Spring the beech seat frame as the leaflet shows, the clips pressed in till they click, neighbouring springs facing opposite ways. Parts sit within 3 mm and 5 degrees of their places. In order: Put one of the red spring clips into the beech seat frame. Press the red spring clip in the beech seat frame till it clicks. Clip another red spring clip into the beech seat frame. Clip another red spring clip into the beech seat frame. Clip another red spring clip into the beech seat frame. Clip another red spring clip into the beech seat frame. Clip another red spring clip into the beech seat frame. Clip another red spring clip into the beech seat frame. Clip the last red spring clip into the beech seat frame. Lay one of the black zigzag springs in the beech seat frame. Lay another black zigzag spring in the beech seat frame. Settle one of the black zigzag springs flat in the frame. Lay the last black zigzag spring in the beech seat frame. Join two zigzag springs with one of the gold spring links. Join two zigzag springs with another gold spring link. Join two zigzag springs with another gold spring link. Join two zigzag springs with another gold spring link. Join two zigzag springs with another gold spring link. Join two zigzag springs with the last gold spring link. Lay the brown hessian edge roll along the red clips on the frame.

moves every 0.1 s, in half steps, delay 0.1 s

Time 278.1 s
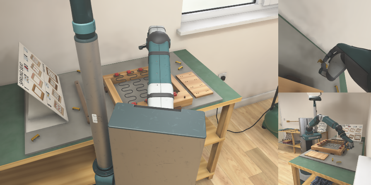C538 R515687586513599508484494599000t518534606i519556608m506543570e515607470

R452472412498494502500
R447488408498492502500
R445498407498492502500
R445500407498492502500
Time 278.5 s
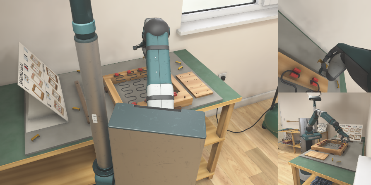C538 R506680568512599509480494598000t518534606i519556608m506543569e512591457

R445500405498492502500
R445500405496490502500
R445504405496490500500
R443510407498488500500
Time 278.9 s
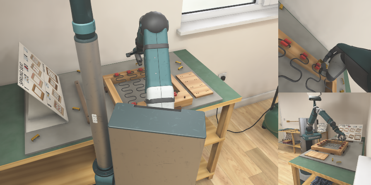C538 R495680549510599509474494596000t518534606i519556608m506543569e509581444

R445516411498488502500
R450522418498490502500
R461522434498492502500
R470518453498492500500
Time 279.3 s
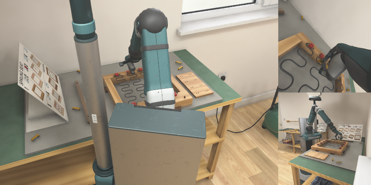C538 R485683531509599510467494594000t518534606i519556608m506543569e507575434

R483508475
hold
hold
hold
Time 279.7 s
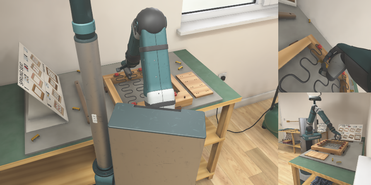C538 R481685524508599509463494593000t518534606i519556608m506543569e506574432

hold
R498506496
R496510494500498500500
R498514496
R500516498
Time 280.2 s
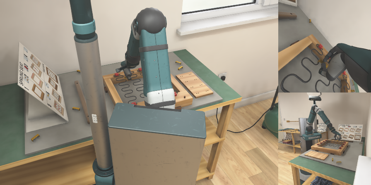C538 R480686524508599509463495593000t518534606i519556608m506543569e506574432

R502516500
R502514500
hold
R500504500
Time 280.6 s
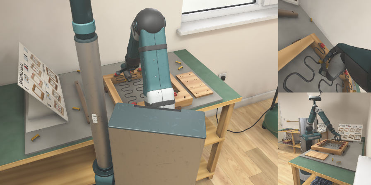C538 R480690524508599509463495593000t518534606i519556608m506543569e505575434

hold
hold
R502500502502500500500
hold
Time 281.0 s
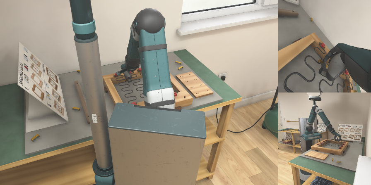C538 R480690524508599509463495593000t518534606i519556608m506543569e505575435

hold
hold
Rt500501500i500498499
Rt500499500i500499500
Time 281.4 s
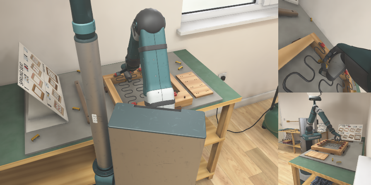C538 R481690524508599510462494592000t518534606i519556608m506543569e505575435

Rt500498500i500502500
Rt500495501i499505500
Rt500493502i499510500m500500501
Rt500496500m500500502
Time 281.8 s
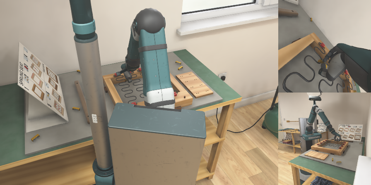C538 R481690524508599510462494592003t517532607i518557608m506543569e505575435

Rt500499499m500499503
Rm500500504
R500496500i500500499
R500490500m500501503
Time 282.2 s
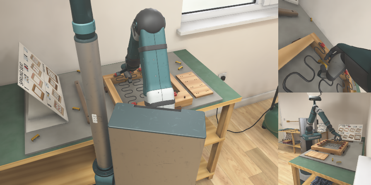C538 R481690524508599510462494592011t517528607i518565608m506543572e505575435

R500482500
R500476500
R500470500
R502468500
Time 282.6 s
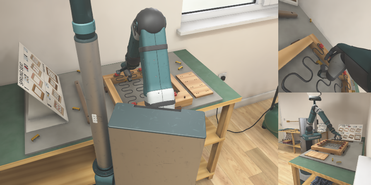C538 R481687524508599510462494592011t517529606i518565607m506544574e506574433

R502474500
R500486500
hold
hold
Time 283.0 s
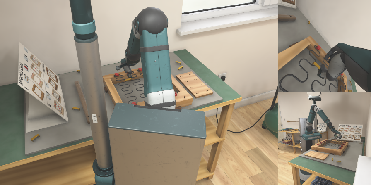C538 R481682524508599510463494592011t517529606i518565607m506544574e507573429

hold
hold
R492476492498498500500
R483448483498496500500
R473416473500494502500
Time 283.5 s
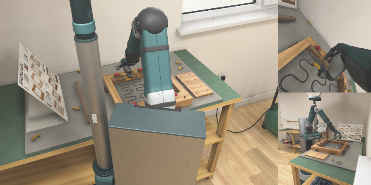C538 R480681524508599510462494592011t517529606i518565607m506544574e507572428

R464398468500492502500
R458386464498490502500
R458382462498490500500
R456380462498490502500
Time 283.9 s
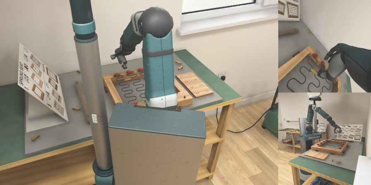C538 R474661517507599510457494590011t517529606i518565607m506544574e509568414

R456380462498490502500
R452382460498488500500
R448390455498486500500
R431416439498482502500
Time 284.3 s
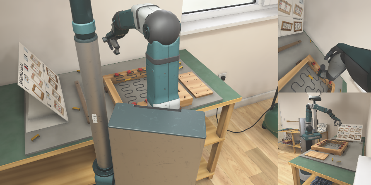C538 R465637510506599510451494587011t517529606i518565607m506544574e513566402

R414446426496478502500
R402474415496474502500
R397492411496474502500
R397500409496472502500
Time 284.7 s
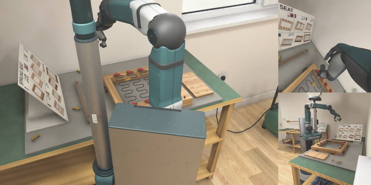C538 R450624496504600509439495579011t517529606i518565607m506544574e515566396

R395500407496472502500
R393502405496472502500
R393502405494472502500
R393502405494472502500
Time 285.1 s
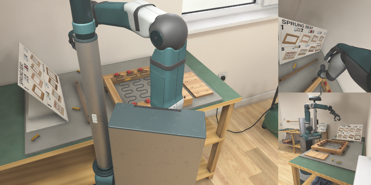C538 R430624479501600508425496566011t517529606i518565607m506544574e516566396

R393502403496472502500
R395502403496474502500
R395500403496474502500
R395502403496476502500
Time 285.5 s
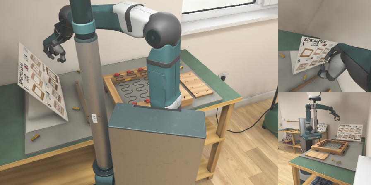C538 R410624461499600505414497550011t517529606i518565607m506544574e511566399

R395504403496476502500
R397510405496478500500
R403526411496480500500
R429566433496486502500
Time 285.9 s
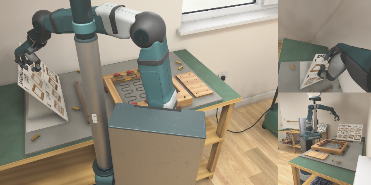C538 R390625443499600502406498535011t517529606i518565607m506544574e501567402

R460604458
R483626479498498502500
R494632490
R498634496
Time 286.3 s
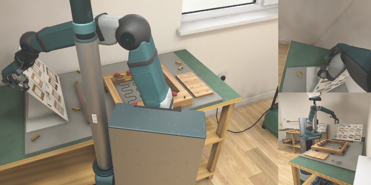C538 R380643434498600501404498529011t517529606i518565607m506544574e492569404

R500632498
R502632498
R500630500
R500624500
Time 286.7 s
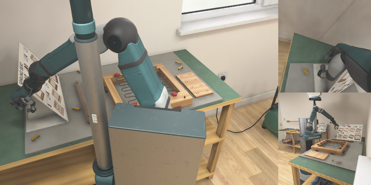C538 R380670433498600500404498529011t517529606i518565607m506544574e482573407

R502612500
R502588500
R502560500
R500530500
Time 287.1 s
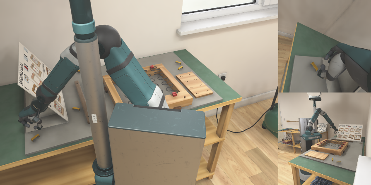C538 R380693433498600500404498529011t517529606i518565607m506544574e471579410

R500510500
hold
hold
hold
R502518498
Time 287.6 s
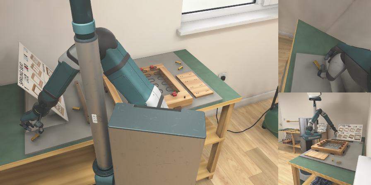C538 R380697433498600500404498529011t517529606i518565607m506544574e468581411

R504536496
R502544498
R498538504
R491522512
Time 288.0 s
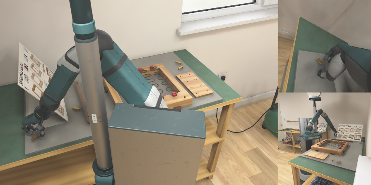C538 R380702433498600500404498529011t517529606i518565607m506544574e465583412

R485508519500502500500
R481500519
R481500517500502500500
R489500511
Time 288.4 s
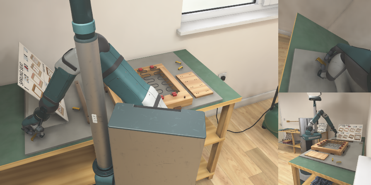C538 R378705436498600501405498530011t517529606i518565607m506544574e462586413

R496496504
R506478496502498502500
R509460490504492502500
R507456484512484501500
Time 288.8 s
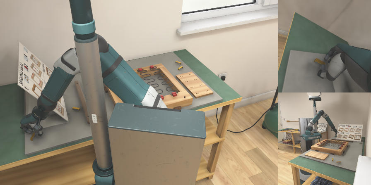C538 R376704437498600501405498530011t517529606i518565607m506544574e462586414

R503464480516476501500
R499478482516476499500
R497484486512482499500
R500492492
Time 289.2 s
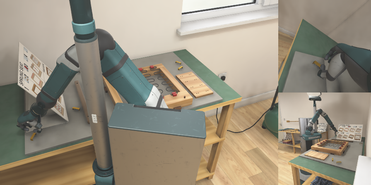C538 R377696434497599510401495516011t517529606i518565607m506544574e467582411

hold
hold
hold
hold
R496518502504496500500
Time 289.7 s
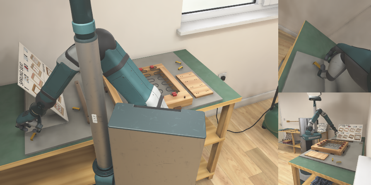C538 R377695433496599513401495512011t517529606i518565607m506544574e467581410

R494536504508492500500
R494544504
R498538502
R502524500
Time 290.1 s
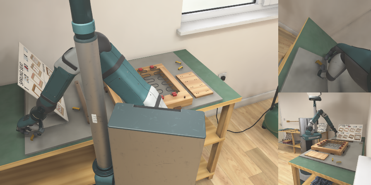C538 R376702434496599516400495508011t517529606i518565607m506544574e464584411

hold
R500500500
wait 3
Rt500505500i500495500
hold
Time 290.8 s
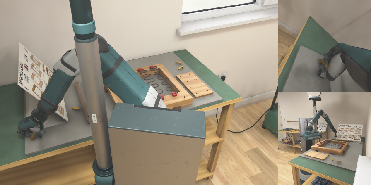C538 R376704434496599516401495509011t517529606i518565607m506544574e462586412

hold
Ri500495500
Rt500501500i500495500
Rt500497500i501495500
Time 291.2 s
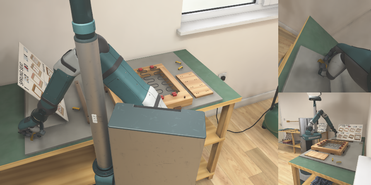C538 R376704434496599516401495509004t518533607i518560608m506544574e462586412

Rt500496500i501495500
Ri501495500
Ri500495500
Rt500503499i500499499m500500499
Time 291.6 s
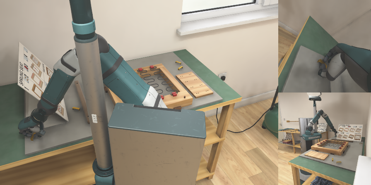C538 R376704434496599516401495509003t517531606i519554608m506544574e462586412

Rt500505500i500499500m499500500
Rt500502499i500498499m500500499
R500490500m500500497
R500474500i501496498
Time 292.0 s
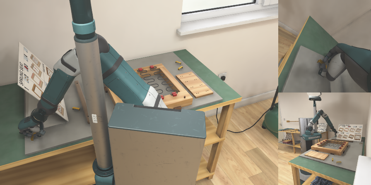C538 R376704434496599516401495509002t517532607i519554609m506544574e462586412

R500450500m500500497
R502426500m500500497
R500402500
R500382500
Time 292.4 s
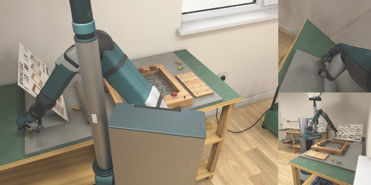C538 R376695434496599516401494509002t517531607i519553608m506544570e467582410

R500372500
R500368500
R500366500
R500368500
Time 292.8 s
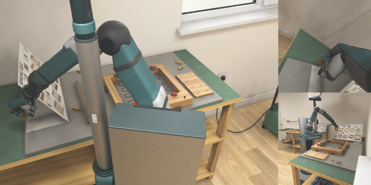C538 R376670434496599516401494509002t517531607i519553608m506544569e480574406

R500368500
R500368502
R511380517500504500500
R528400545500510500500
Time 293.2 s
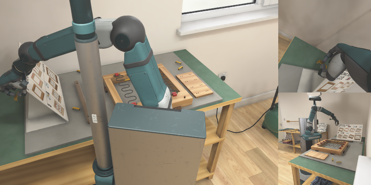C538 R376643434496599516401494509002t517531607i519553608m506544569e490570404

R550432576500518500500
R565468597500524498500
R575494606500526498500
R583502608500528500500
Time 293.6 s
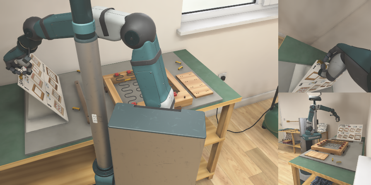C538 R385628447497599516402494519002t517531607i519553608m506544569e497568404

R591500606500528500500
R597500601500530500500
R601502597500530500500
R607502591500530500500
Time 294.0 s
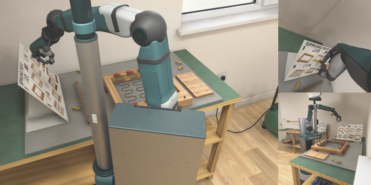C538 R402627467500599515408494539002t517531607i519553608m506544569e504567403

R612502587500530498500
R618502580500530498500
R622502574500530498500
R626500568502530500500
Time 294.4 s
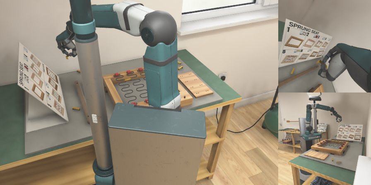C538 R424628483503599514418495557002t517531607i519553608m506544569e511566401

R629502560502532500500
R633502553500532500500
R630512546500532498500
R628530538500530498500
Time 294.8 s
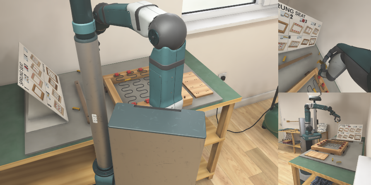C538 R448628494505599513432494573002t517531607i519553608m506544569e516566395

R613560526500526498500
R591592516500522500500
R571616509500516500500
R562626507500514498500
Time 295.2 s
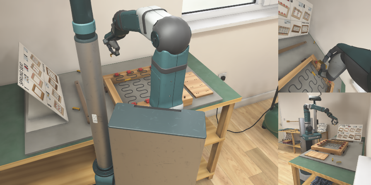C538 R469638499508599512447494585002t517531607i519553608m506544569e517566391

R560626505500514498500
R558622503502514500500
R556618503502514500500
R552612503500512500500
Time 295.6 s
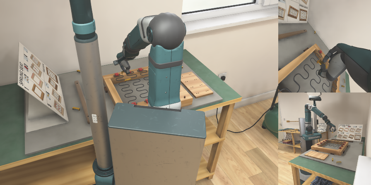C538 R480663499509599511456494590002t517531607i519553608m506544569e514566398

R544596502500510500500
R534572500500508500500
R524544499
hold
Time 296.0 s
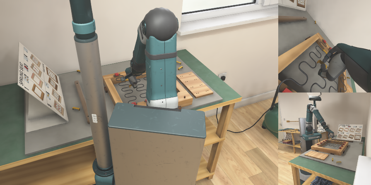C538 R489683500510599510463494593002t517531607i519553608m506544569e511567411

hold
R502500500500500500500
hold
hold
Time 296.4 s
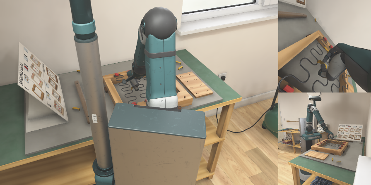C538 R490685500510599510464494593002t517531607i519553608m506544569e511567413

hold
R500500500502502502500
R500502502502504504500
R502504502502506504500
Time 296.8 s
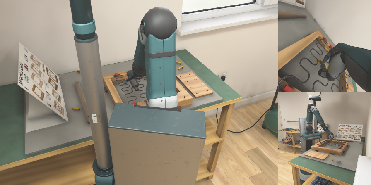C538 R490685500509599511464493593002t517531607i519553608m506544569e511568413

R502506500500504504500
R500510500500504504500
R500512500
R500516500
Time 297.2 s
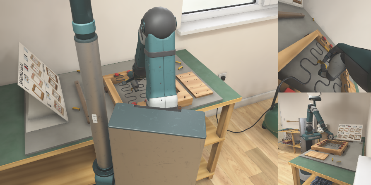C538 R490687500507599511468492594002t517531607i519553608m506544569e511568414

R500518500
R500512500
hold
hold
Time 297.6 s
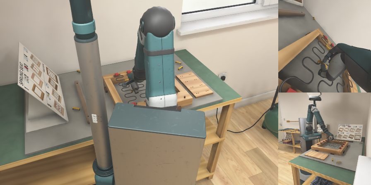C538 R490690500507599511468492594002t517531607i519553608m506544569e510569417

Rt501501500
Rt501500500i500499499
Rt500499500i500501500
Rt499497500i500504500
Rt499495500i500506500
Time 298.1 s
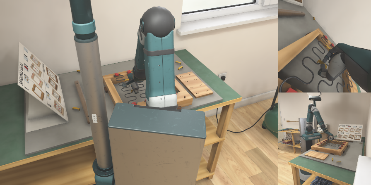C538 R490690500507599511468492594003t518531607i519553608m506544569e510569417

Ri498512500m500500502
Rt500500499m500500504
Rm500500504
Rm500500503
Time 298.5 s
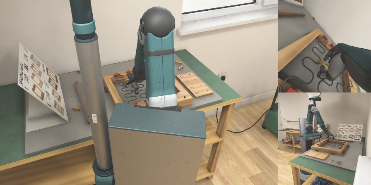C538 R490690500507599511468492594012t517526607i518563608m506544571e510569417

R500494500t500501500m500500502
R500488500
R502478500
R502472500i500499499
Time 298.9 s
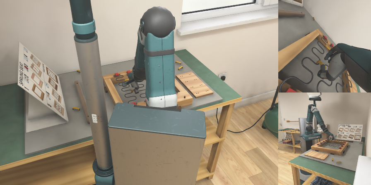C538 R490689500507599511468492594012t517528606i517566608m506544574e510568416

R500468502
R500470500
R500480500500500500500
hold
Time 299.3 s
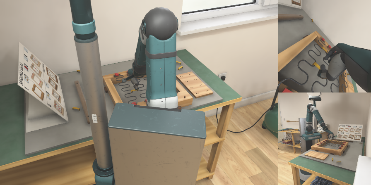C538 R490683500507599511468492594011t517528606i517565607m506544574e512567411

hold
hold
hold
Ri500500501
Rt501498504i499504506m500500504
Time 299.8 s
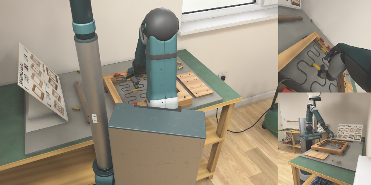C538 R490682500507599511468492594011t517528606i518565607m506544574e512567410

Rt501487514i498516515m499501520
Rt501473518i499530517m497522542
Rt500468514i502535510m498555546
Rt500471504i504522502m499554531
